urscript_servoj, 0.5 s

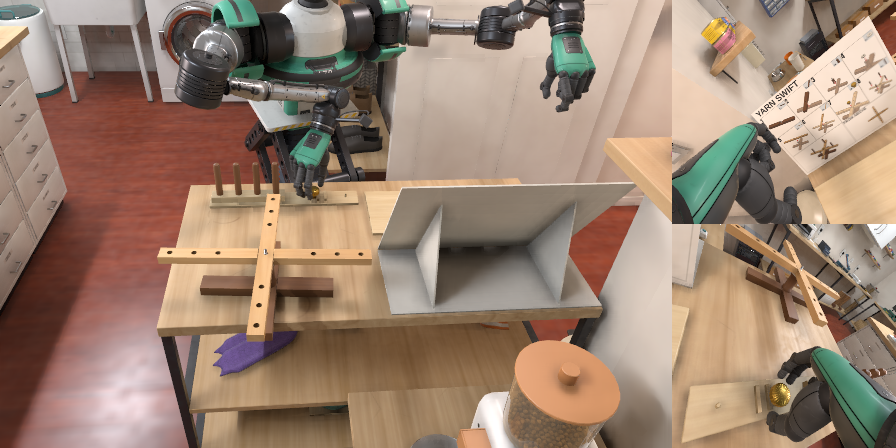R joints 106 32 -113 135 69 -107 160, 339 -123 34, 0 0 -100, 55 -84 0, 46, tips 15 16 124, 24 77 125, 6 77 125, -10 40 66, -21 39 59. L joints 101 49 -62 75 82 -84 3, 621 281 301, -1 0 -100, -93 37 1, 32, tips 16 -15 109, 16 -80 109, 6 -44 74, -10 -40 66, -22 -39 60. Torso joints 231. Base. Camera 1340 -564 757, -71 36 -61, 43 90 3
servoj([1.8538, 0.5572, -1.9704, 2.3589, 1.2074, -1.8684, 2.7931]) # right
rq_move(132) # right
set_thumb([0.015, 0.016, 0.124]) # right
set_index([0.024, 0.077, 0.125]) # right
set_middle([0.006, 0.077, 0.125]) # right
set_ring([-0.010, 0.040, 0.066]) # right
set_little([-0.021, 0.039, 0.059]) # right
servoj([1.7671, 0.8608, -1.0770, 1.3133, 1.4279, -1.4605, 0.0476]) # left
rq_move(170) # left
set_thumb([0.016, -0.015, 0.109]) # left
set_index([0.016, -0.080, 0.109]) # left
set_middle([0.006, -0.044, 0.074]) # left
set_ring([-0.010, -0.040, 0.066]) # left
set_little([-0.022, -0.039, 0.060]) # left
set_torso([0.231])
set_base([0.000, 0.000, 0.0000])

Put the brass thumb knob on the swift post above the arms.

servoj([1.8523, 0.5579, -1.9704, 2.3590, 1.2047, -1.8680, 2.7928]) # right
rq_move(187) # right
set_thumb([0.015, 0.028, 0.124]) # right
set_index([0.024, 0.065, 0.125]) # right
set_middle([0.006, 0.066, 0.125]) # right
rq_move(169) # left
set_thumb([0.016, -0.014, 0.109]) # left
set_index([0.016, -0.079, 0.110]) # left
set_little([-0.021, -0.039, 0.059]) # left
